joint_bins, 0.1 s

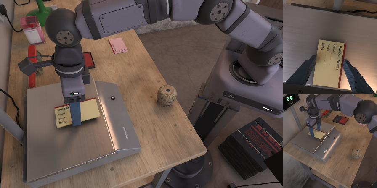R joints 51 52 51 1 68 -7, 439 -466 133, 11 -11 -99, -71 -71 0, 75. Torso joints 864. Camera 651 -177 612, -59 -21 -78, -41 91 6

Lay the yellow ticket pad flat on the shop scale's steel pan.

127 130 128 128 126 129 140 128
